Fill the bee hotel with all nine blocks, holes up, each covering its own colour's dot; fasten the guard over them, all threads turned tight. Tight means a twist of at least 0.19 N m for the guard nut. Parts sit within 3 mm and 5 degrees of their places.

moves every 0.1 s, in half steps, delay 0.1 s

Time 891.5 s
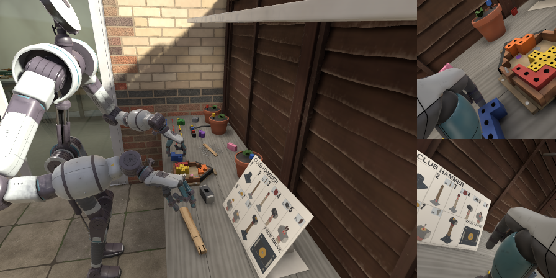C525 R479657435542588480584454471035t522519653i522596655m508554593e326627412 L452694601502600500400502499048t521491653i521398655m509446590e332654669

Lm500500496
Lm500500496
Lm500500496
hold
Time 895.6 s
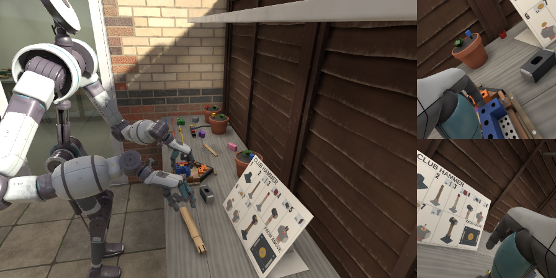C525 R479657435542588480584454471035t522519653i522596655m508554593e326627412 L467683545502600501402502483049t521491653i521399655m509444578e362661620

L500506502
L500504502
L500504500
L500506500
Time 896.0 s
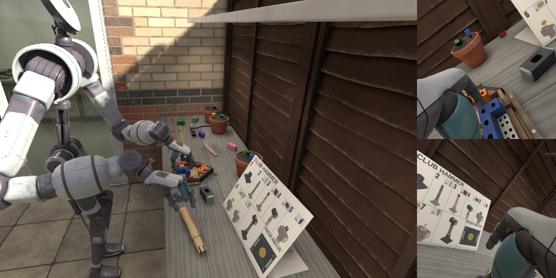C525 R479657435542588480584454471035t522519653i522596655m508554593e326627412 L467685545502600501402502483049t521491653i521399655m509444578e362661620

L500508500
L500510500
L500512500
L500512500
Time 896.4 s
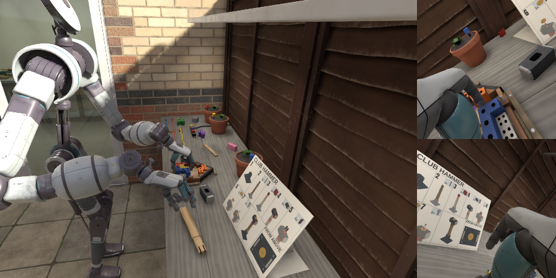C525 R479657435542588480584454471035t522519653i522596655m508554593e326627412 L468687545502600501402502483049t521491653i521399655m509444578e361661620

L500512500
L498510500
L498510500
L500508500
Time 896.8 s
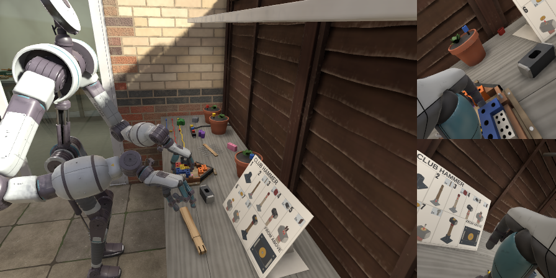C525 R479657435542588480584454471035t522519653i522596655m508554593e326627412 L467689545502600501402502483049t521491653i521399655m509444578e360662620

L500506500
L500504502
hold
hold
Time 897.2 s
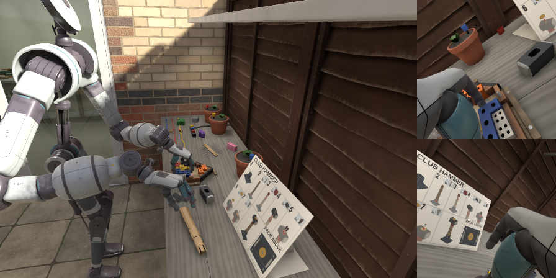C525 R479657435542588480584454471035t522519653i522596655m508554593e326627412 L467690545502600501402502483049t521491653i521399655m509444578e360662620

hold
Lt500493500i501507500
Lt500499500i500501500
Lt500501500i500499500
hold
Lt500501500i500499500
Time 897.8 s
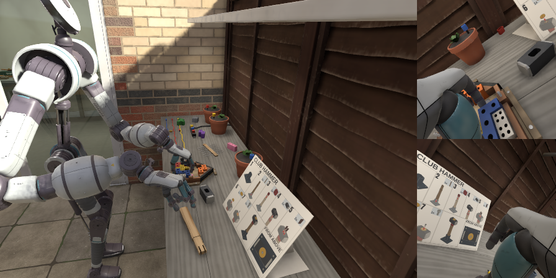C525 R479657435542588480584454471035t522519653i522596655m508554593e326627412 L467690545502600501402502483052t521492653i521397655m509444578e360662620

Lt500501500i500499500
Lt500504500i500496500
Lt500502500i500494500m500501506
Lt501500500m500502509
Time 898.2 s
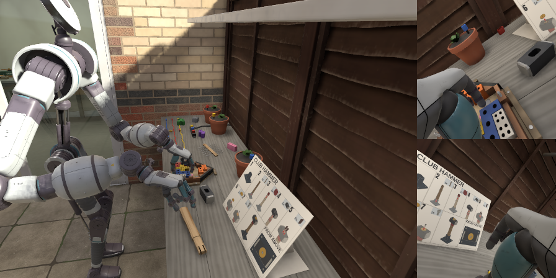C525 R479657435542588480584454471035t522519653i522596655m508554593e326627412 L467690545502600501402502483056t521495653i521393655m509444580e360662620

Lt500499500i500498500m500502509
Lt500499500m500500507
Lt500499500m500500505
Lm500500504
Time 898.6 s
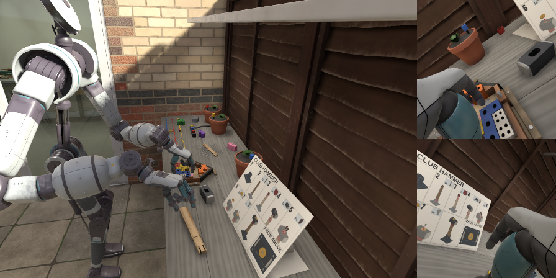C525 R479657435542588480584454471035t522519653i522596655m508554593e326627412 L467690545502600501402502483055t521494653i521391655m509446591e360662620

Lm500500502
hold
L500494500
L500484500
L504464501t500496500i500503500
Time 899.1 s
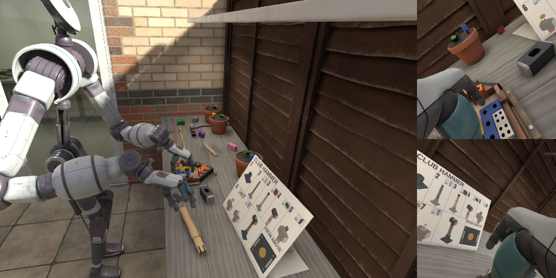C525 R479657435542588480584454471035t522519653i522596655m508554593e326627412 L467689545502600501402502483055t521494653i521391655m509446593e360662620

L507444506t500493500i500507500
L518432522500498498500t500490500i500510500e526486511
L537436548500496492500t500489500i500510500e527484530
L555448572499492485500t500489500i501510500e516486542
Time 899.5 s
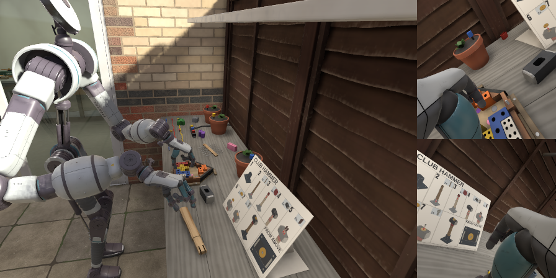C525 R479657435542588480584454471035t522519653i522596655m508554593e326627412 L470678548503600501402503482042t521485653i521400655m509446593e365659623

L561466584496488479500i500505500e503492546
L562476586495486474500t500498500i500504500e492496547
L562490586495486473500t500503500i500501500e484498548
L562496586495486473500t500498500i500505500m500500499e481498543
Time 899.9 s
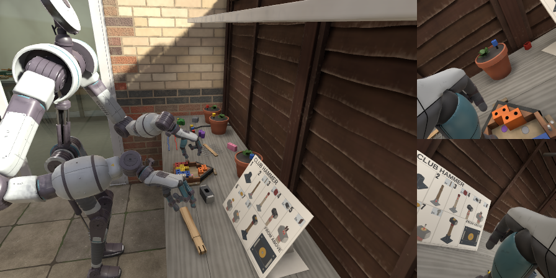C525 R479657435542588480584454471035t522519653i522596655m508554593e326627412 L483671565518598499405517473030t521477653i522407655m509446593e364658632

L565500584493486472500t500499500i500501500m500500501e482498539
L566502589493486476500t500498500i500502500m500500501e487496534
L566504589494486480500t500499500i500499500e496494530
L570500590495486485500e509488524
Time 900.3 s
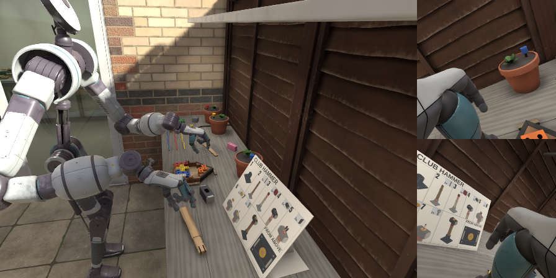C525 R479657435542588480584454471035t522519653i522596655m508554593e326627412 L497671583534594497412531463029t521477653i522409655m509446593e362657639

L570502588495486493500e523484519
L572500588496486499500e538476516
L574500588496486507500
L574498588497486514500
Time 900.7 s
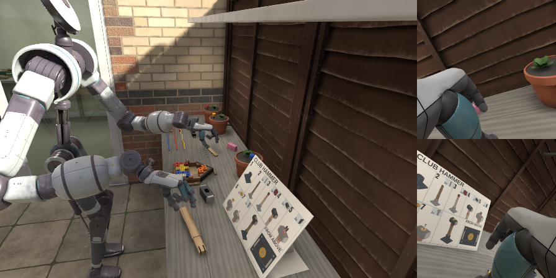C525 R479657435542588480584454471035t522519653i522596655m508554593e326627412 L512671601538593498417532454029t521476653i522408655m509446593e370652643

L574496586498486520500
L572498586499486524500
L573500584501486527500
L571506584503486527500e589430496
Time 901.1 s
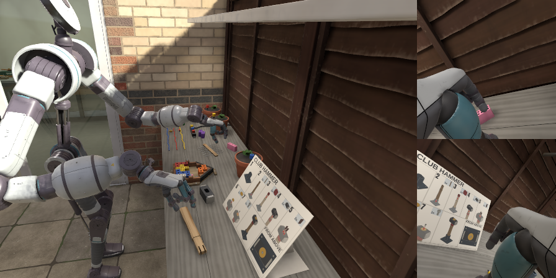C525 R479657435542588480584454471035t522519653i522596655m508554593e326627412 L526671619523597499418519446029t521476653i522408655m509446593e386642642

L571512582503486525500e589424492
L566520577502486521500e580428486
L556528566501490515500e568434479
L542534553502492509500e549448481
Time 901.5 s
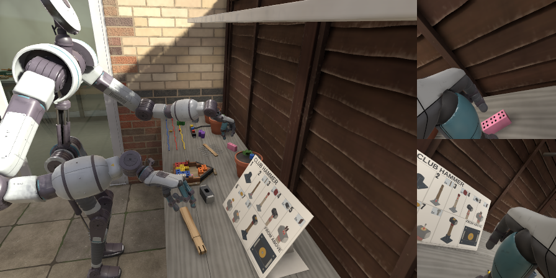C525 R479657435542588480584454471035t522519653i522596655m508554593e326627412 L540675635506600501422506438029t521476653i522408655m509446593e403627639

L529536537503496505500
L516538522
L508530510
L505512505
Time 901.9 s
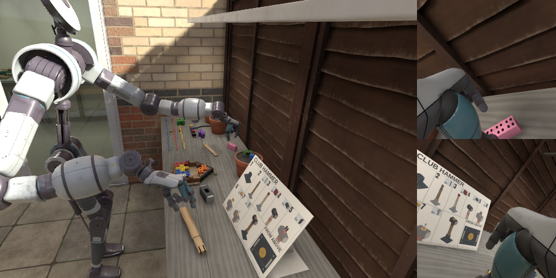C525 R479658435542589480584454471035t522519653i522596655m508554593e326627412 L545682642502600502423503436029t522476653i522408655m509446593e408621636

L500506500
hold
hold
hold
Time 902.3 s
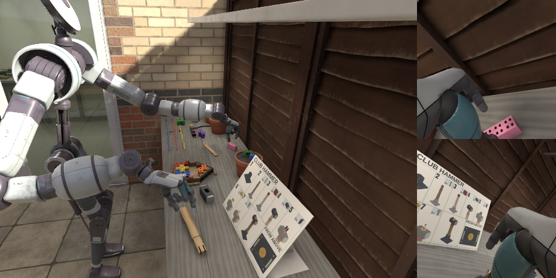C525 R479657435542588480584454471035t522519653i522596655m508554593e326627412 L545683642503600503423504436029t522476653i522408655m509446593e408621636

L500506500
L501516496t500498500i500502500
L501528494500502500500t500495500i500505500
L502536492500504500500t500496499m500500499
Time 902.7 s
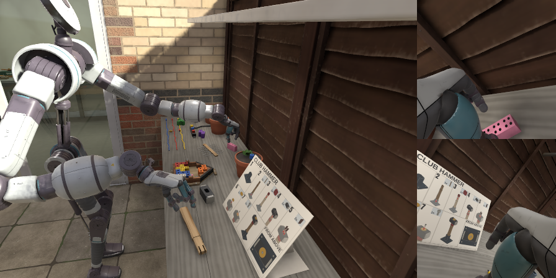C525 R479657435542588480584454471035t522519653i522596655m508554593e326627412 L545686642503600503423504437026t522474653i522410655m509446593e408621635

L501538494t500499500i500501500
L501534496i500501500
L502524500t500496500i501506499m500500499
L500516500t500499500i500501500m500500501
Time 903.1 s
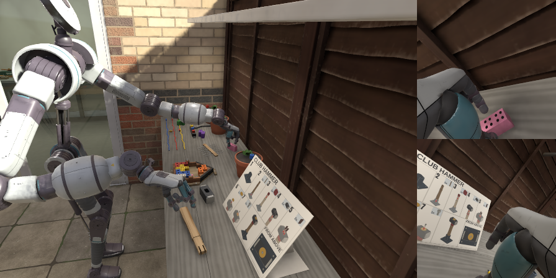C525 R479657435542588480584454471035t522519653i522596655m508554593e326627412 L546693641503600503422504438022t522472653i522414655m509446592e409621632

Lt500499500
hold
hold
Lt500497500i501504500
Lt500495500i501505500
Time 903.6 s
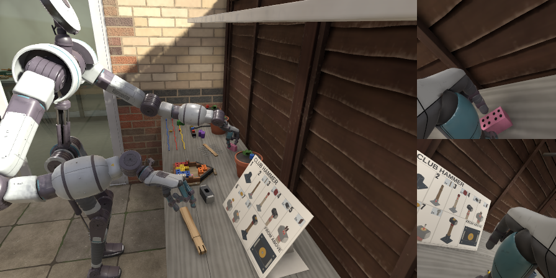C525 R479657435542588480584454471035t522519653i522596655m508554593e326627412 L546694641503600503422504438021t522471653i522413655m509446593e409621632

Li501505500
Lt499496500i500505500
Lt499496500i500505500
Lt500496500i500505500
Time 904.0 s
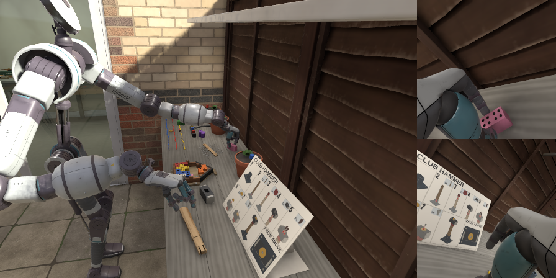C525 R479657435542588480584454471035t522519653i522596655m508554593e326627412 L545694641503600503422504438012t521466653i523420655m509446593e409621632

Lt500496500i500503500
Lt500498499i500504499m500500499
Lt501493498i501508497m500500497
Lt501488497i502513496m500501496
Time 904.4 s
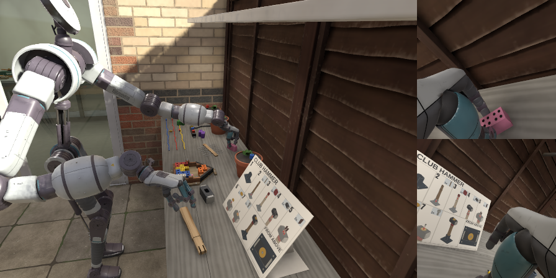C525 R479657435542588480584454471035t522519653i522596655m508554593e326627412 L545694641503600503422504438010t521464653i523422655m509446593e409621632

Lt501487497m500500496
Lm500500496
Lm500500496
Lm500500496
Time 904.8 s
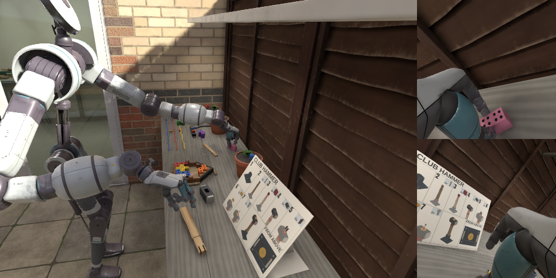C525 R479657435542588480584454471035t522519653i522596655m508554593e326627412 L545694641503600503422504438008t521463653i524423655m509446587e409621632

Lm500500496
L500494500
L500484500m500500496
L500462500
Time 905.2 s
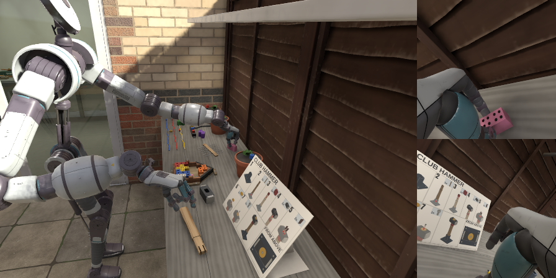C525 R479657435542588480584454471035t522519653i522596655m508554593e326627412 L545694641503600503422504438008t521463653i524423655m509446583e409621633

L500440500
L496418497500504500500t502487497m500499498
L492402488500510500500
L484398480500520502500e483506542
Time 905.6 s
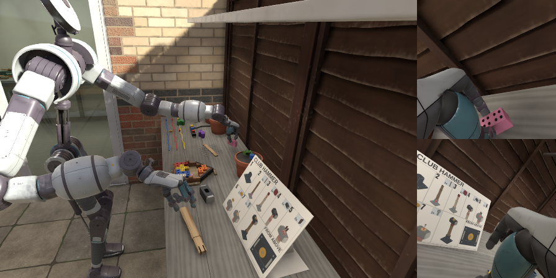C525 R479657435542588480584454471035t522519653i522596655m508554593e326627412 L545680640503600503421504439008t521463653i524423655m509445579e407623637

L477402471500530502500e480504547
L472416466500536502500
L470426459500538502500
L466436456497538504500
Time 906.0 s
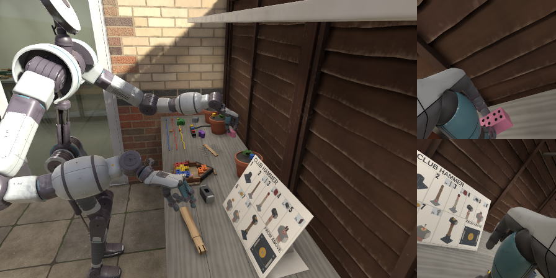C525 R479657435542588480584454471035t522519653i522596655m508554593e326627412 L540661635504600503410504457008t521463653i524423655m509445579e402624646

L463440450497540504500
L460444447500540502500
L457452442500540502500
L453460441497538504500
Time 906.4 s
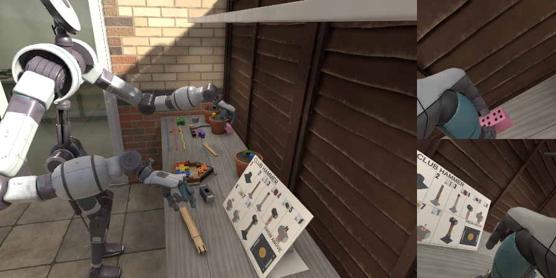C525 R479657435542588480584454471035t522519653i522596655m508554593e326627412 L533649624504600502402504483008t521463653i524423655m509445579e398626651

L452464437497540504500
L450470435498540502500
L450476433498540502500
L449482430498538502500
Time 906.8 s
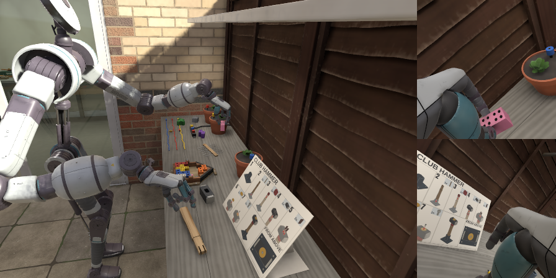C525 R479657435542588480584454471035t522519653i522596655m508554593e326627412 L523642612503600501401503510008t521463653i524423655m509445579e395627654

L449486430499538504500
L449494430499540504500e492504509
L449498430498540502500e493504507
L447506430498540502500
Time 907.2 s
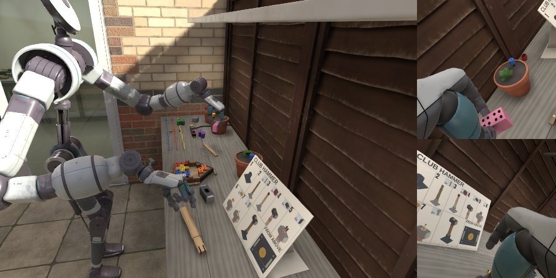C525 R479657435542588480584454471035t522519653i522596655m508554593e326627412 L512639598503600500407502537008t521463653i524423655m509445579e393629656

L447510430498540502500
L449518430498540502500
L451522431498538502500
L450526433498538502500
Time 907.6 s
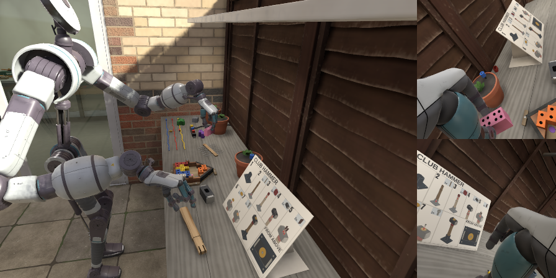C525 R479657435542588480584454471035t522519653i522596655m508554593e326627412 L501641584503600499421503561008t521463653i524423655m509445579e391631655

L450534433498540502500
L452540437498540502500
L455546440500540502500
L459550443500538502500
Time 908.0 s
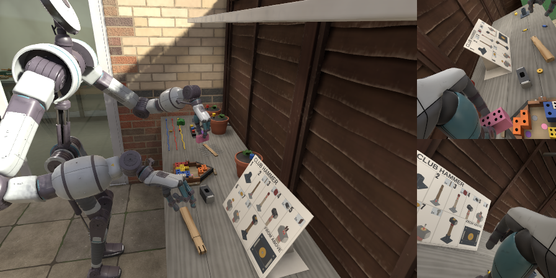C525 R479657435542588480584454471035t522519653i522596655m508554593e326627412 L491648571502600498440503580008t521463653i524423655m509445579e389634652

L460556445498538502500
L463562450498538500500
L466568456498538500500
L473572464498534500500
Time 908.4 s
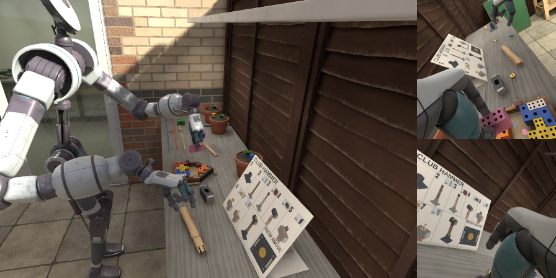C525 R479657435542588480584454471035t522519653i522596655m508554593e326627412 L483660560502600497464504593008t521463653i524423655m509445579e388637649

L477576471500526502500
L484570478500518500500
L491562486500510500500
L495546495
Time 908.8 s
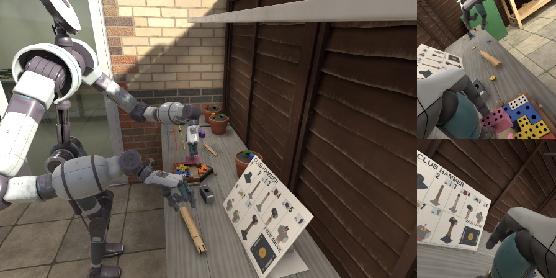C525 R479657435542588480584454471035t522519653i522596655m508554593e326627412 L479674554501600497481504598008t521463653i524423655m509445579e386640645

L498532500500502500500
L500516500
hold
hold
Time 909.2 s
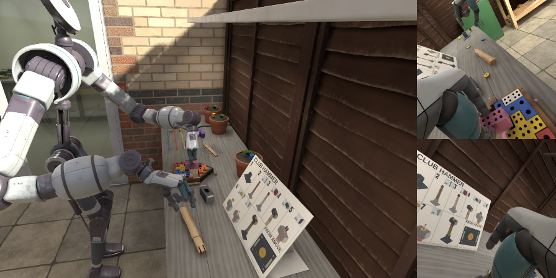C525 R479657435542588480584454471035t522519653i522596655m508554593e326627412 L478680554501600496482504598008t521463653i524423655m509445579e386641644

hold
L500500502500498500500
L499502504500494500500
L499504504500492500500
L498506502
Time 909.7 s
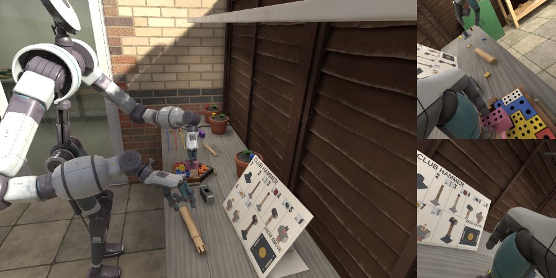C525 R479657435542588480584454471035t522519653i522596655m508554593e326627412 L478680554501600496479504598008t521463653i524423655m509445579e384642645

L498506500
L500506500t503488497m500499500
L500504500
L500504500
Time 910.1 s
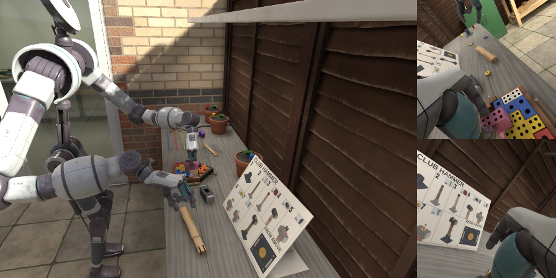C525 R479657435542588480584454471035t522519653i522596655m508554593e326627412 L478682554501600497478504598009t522463653i524423655m509444579e384642645

L500506500
L500510500
L500512500
L500512500
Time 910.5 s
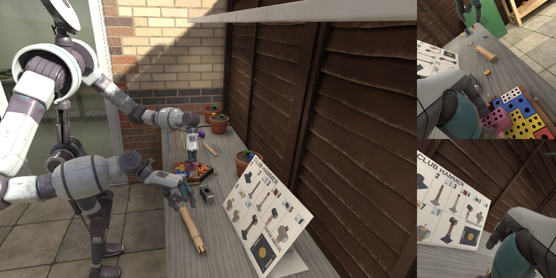C525 R479657435542588480584454471035t522519653i522596655m508554593e326627412 L478683554501600496478504598009t522463653i524423655m509444579e384643645

L500512500
L500510500
L500512500
L500510500
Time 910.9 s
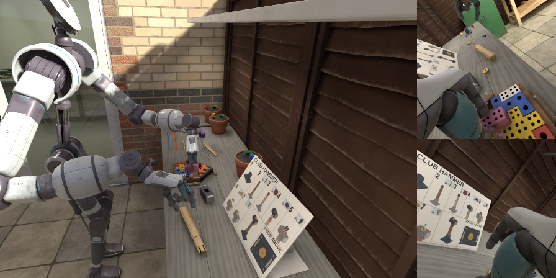C525 R479657435542588480584454471035t522519653i522596655m508554593e326627412 L478686554501600496478504598009t522463653i524423655m509444579e383643644

L500512500
L500512500
L500512500
L500512500
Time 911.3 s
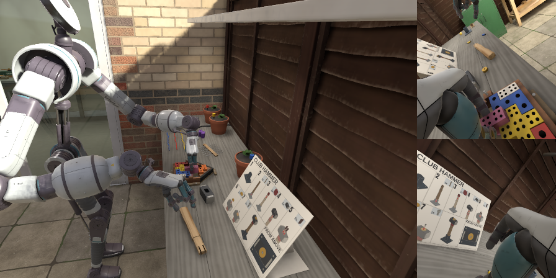C525 R479657435542588480584454471035t522519653i522596655m508554593e326627412 L478688554501600497478504598009t522463653i524423655m509444579e383644644

L500512500
L500512500
L500510500
L500508500
